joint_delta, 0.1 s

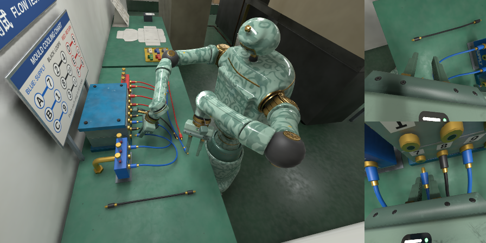R joints 102 7 -113 77 -134 76 -112, 618 -31 66, 47 -7 -88, -16 -99 -1, 16. L joints 124 41 -110 127 -137 118 -86, 445 230 206, 30 36 -88, 78 -63 0, 34. Torso joints 293. Base. Camera 665 544 790, -30 -61 -74, -93 35 9

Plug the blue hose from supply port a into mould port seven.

R496493501479506498491484 B500500500
